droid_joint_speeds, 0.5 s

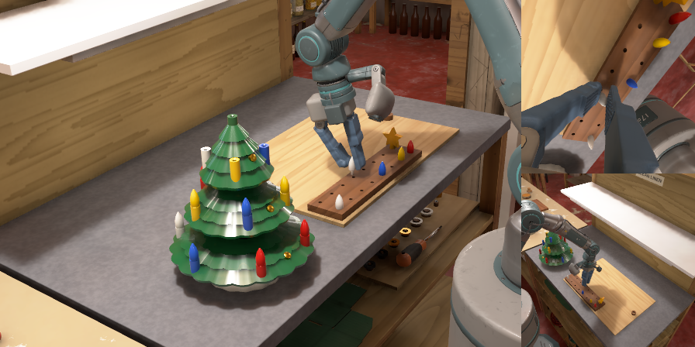R joints 0 28 110 -9 56 -113, 484 -30 55, -23 -14 -96, -84 -48 26, 13. Torso joints 163. Camera -447 891 690, 72 -53 -45, -61 -79 -6

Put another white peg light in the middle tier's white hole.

[-0.31, -0.25, -0.10, 0.11, 0.37, 0.20, 0.89, 0.000]
